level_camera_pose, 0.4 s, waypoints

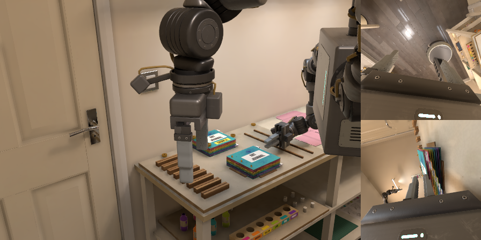R 354 661 1414, -81 14 -57, 11 99 8, 14. L 13 274 542, 0 100 0, 25 0 97, 110. Base. Camera 1521, -1 35 94, 100 4 0
R588665603419514443511599508014 L503569386500600500525500597110 B500500500

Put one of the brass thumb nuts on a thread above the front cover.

R590660611426524437513597522037 L503569385 B499500500
